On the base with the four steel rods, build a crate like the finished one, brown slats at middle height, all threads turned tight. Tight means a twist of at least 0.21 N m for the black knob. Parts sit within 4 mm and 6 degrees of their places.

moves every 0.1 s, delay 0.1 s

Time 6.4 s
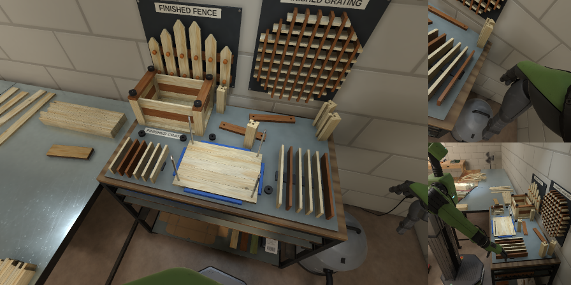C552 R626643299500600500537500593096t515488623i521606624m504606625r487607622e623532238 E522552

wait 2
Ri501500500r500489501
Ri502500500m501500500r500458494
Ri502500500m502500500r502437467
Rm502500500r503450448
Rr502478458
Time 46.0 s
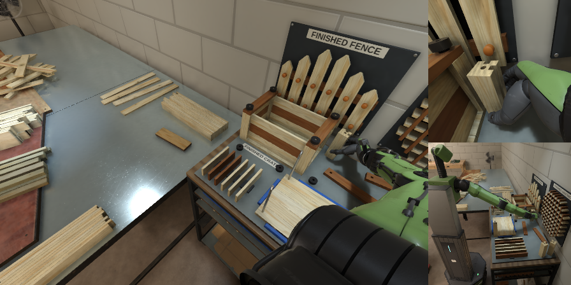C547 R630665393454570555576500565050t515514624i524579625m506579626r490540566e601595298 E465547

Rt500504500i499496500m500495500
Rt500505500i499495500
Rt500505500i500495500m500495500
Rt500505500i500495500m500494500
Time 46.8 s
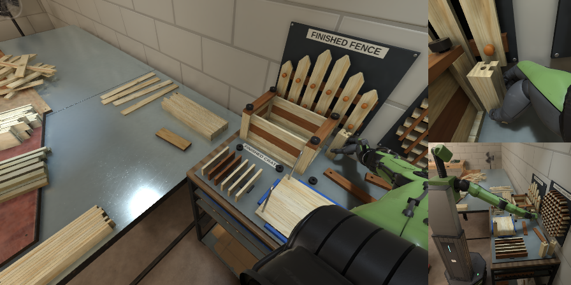C547 R630665393454570555576500565035t515520625i524570626m506570626r490540566e601595298 E465547

Rt500512498i499497499m500495498r500501498
Rt501519496i499495498m500492497r500500497
Rt501519496i499492498m500492497r500500497
Ri499491498m500491497r500500497
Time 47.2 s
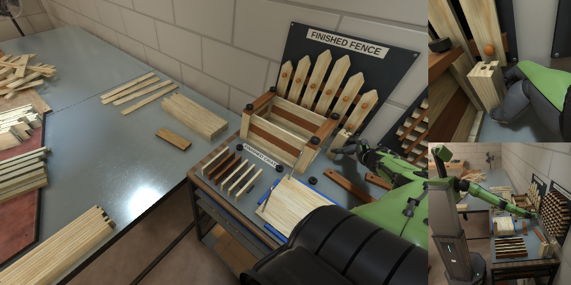C547 R630665393454570555576500565033t515522624i523570625m506570625r490540563e601595298 E465547

Rr500500497
Rr500500497
Rr500500497
hold
R500498499500499500500t502518496r500501497
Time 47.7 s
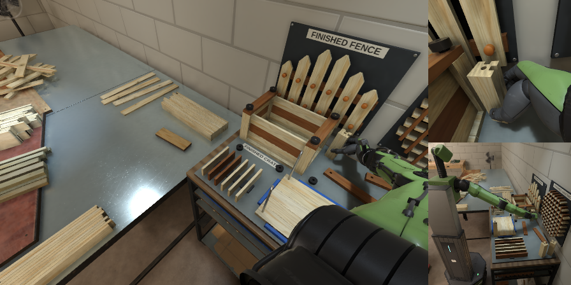C547 R630665393454570555576500565033t515521624i523569625m506569625r490540560e601595298 E465547

R500497498499498501500
R499496496498498501500
R499497494498497502500r500501499
R499497494498497502500
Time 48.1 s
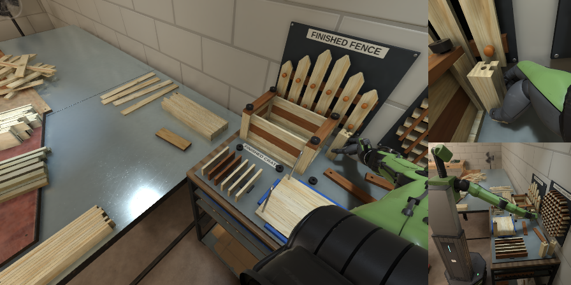C547 R630664392452570552575502566033t515521624i523569625m506569625r490541557e602593297 E465547

R499498493498497502500
R498497492497496503500r500501499
R497497491497495503500
R497496491497495504500
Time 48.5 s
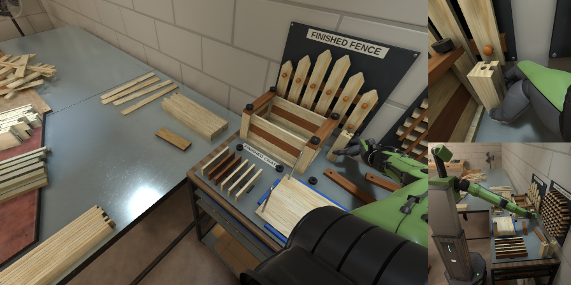C547 R629663388446570547571508570033t515521624i523569625m506569625r490543556e604590297 E465547

R497495490498495505500
R498495491498495504500
R498496492498496503500
R498497495499498502500
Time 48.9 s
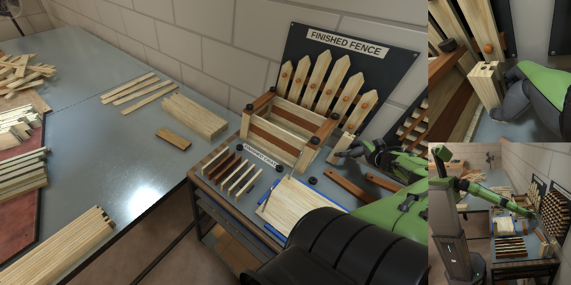C547 R628661384439568540565514575033t515521624i523569625m506569625r490543556e605589296 E465547

hold
hold
hold
R496498498499495499500
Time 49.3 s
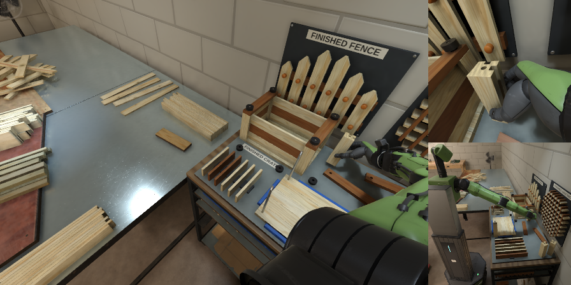C547 R628661383438568539564515575033t515521624i523569625m506569625r490543556e605589296 E465547

R493496496499491498500
R491494495499489498500
R490493494499489498500
R489494492498487498500
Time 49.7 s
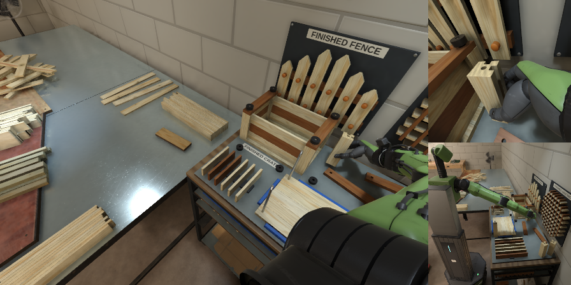C547 R625659382435570530554515583033t515521624i523569625m506569625r490543556e605586297 E465547

R487494490498485497500
R485493489498483497500
R483493487498482498500
R482493485497482498500
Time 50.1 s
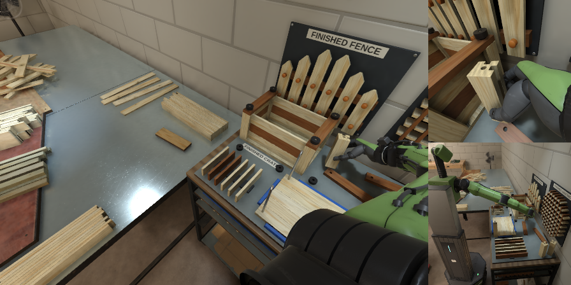C547 R619657377433573513535516592033t515521624i523569625m506569625r490543556e606582298 E465547

R483494484497481498500
R482495483498481499500
R482495483498481500500
R482495481498481500500
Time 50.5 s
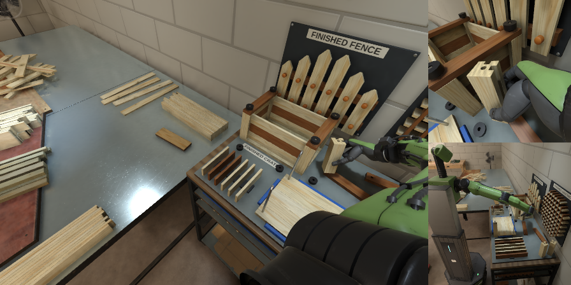C547 R611655369434574492508518598033t515521624i523569625m506569625r490543556e607578300 E465547

R482495480498481500500
R482496478498481501500
R482496478498482502500
R482497476498482503500
